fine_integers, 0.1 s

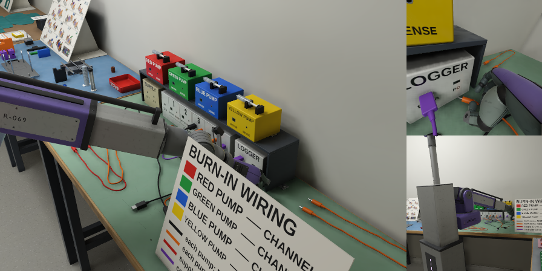R 789 16 817, 25 40 -88, 85 -53 0, 7, tips 17 29 104, 18 66 105, 7 36 87, -8 31 78, -18 32 70. Base. Camera 483 -861 1530, 16 84 -51, 98 -20 -1
78860,1610,81705,-24856,-13736,-6218,692,1705,2927,10382,1786,6589,10458,670,3647,8667,-841,3125,7794,-1809,3203,7029,0,0,0

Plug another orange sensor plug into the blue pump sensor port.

79075,2105,79823,-25107,-13397,-6265,753,1693,2907,10392,1782,6567,10446,669,3646,8667,-852,3117,7810,-1818,3234,7101,1,7,3
